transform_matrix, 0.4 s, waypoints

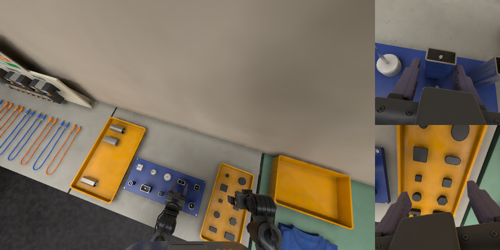R 140 -249 172, 0 0 -100, 0 -100 0, 94. L 200 37 71, 75 -25 -62, -32 -95 0, 55. Base. Head 0 69. Camera 216 0 941, 36 0 -93, 0 -100 0
right matrix: 1.000 0.000 0.000 0.140 0.000 -1.000 0.001 -0.249 0.000 -0.001 -1.000 0.172; gripper: 0.094
left matrix: 0.583 -0.317 0.748 0.200 -0.197 -0.948 -0.248 0.037 0.788 -0.003 -0.615 0.071; gripper: 0.055
base: 0.000 0.000 0.000
head: -0.001 1.201

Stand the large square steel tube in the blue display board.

right matrix: 1.000 0.000 0.000 0.140 0.000 -1.000 0.001 -0.250 0.000 -0.001 -1.000 0.173
left matrix: 0.628 -0.388 0.675 0.203 -0.348 -0.915 -0.203 0.045 0.696 -0.107 -0.710 0.124
